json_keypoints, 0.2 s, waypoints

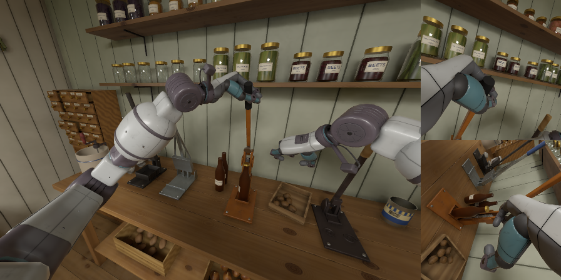R 787 46 334, 61 0 -79, 1 100 0, 31, tips 24 23 135, 24 93 136, 9 54 93. L 725 193 570, 53 -73 -44, -80 -25 -54, 0, tips 22 -49 152, 30 -62 154, 7 -62 153. Camera 200 48 614, 79 49 -36, 53 -85 0
{"right": {"points": [713.3, 45.8, 428.9, 786.5, 20.5, 333.8, 786.7, 71.1, 334.0], "thumb": [23.8, 22.5, 134.6], "index": [24.2, 93.1, 136.5], "middle": [8.5, 54.1, 92.8]}, "left": {"points": [661.5, 279.7, 623.3, 716.7, 190.2, 564.5, 732.7, 195.2, 575.3], "thumb": [21.7, -48.6, 152.3], "index": [29.7, -62.2, 154.0], "middle": [6.6, -62.1, 153.4]}}

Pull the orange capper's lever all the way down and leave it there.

{"right": {"points": [713.3, 46.2, 429.5, 785.7, 20.6, 333.9, 786.1, 71.4, 334.1], "thumb": [23.7, 22.2, 135.0], "index": [24.7, 93.2, 136.3], "middle": [8.6, 54.2, 92.2]}, "left": {"points": [585.5, 267.5, 558.1, 643.4, 179.2, 500.4, 656.9, 180.6, 515.1], "thumb": [22.6, -58.5, 149.1], "index": [29.0, -52.7, 150.1], "middle": [6.6, -60.4, 152.3]}}
